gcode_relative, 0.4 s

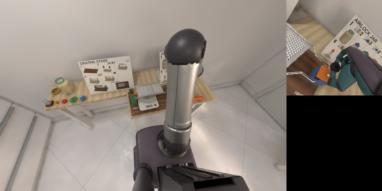R 503 -156 179, 0 0 -100, 97 23 0, 12, tips 18 28 106, 17 66 108, 7 45 63, -10 42 56, -22 42 51. Base. Camera 10 146 777, 53 -5 -84, -10 -99 0

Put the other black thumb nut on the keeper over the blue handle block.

G91 G1 X-2.8 Y-3.2 Z-4.6 A0.0 B-0.1 C-0.4 S0.0
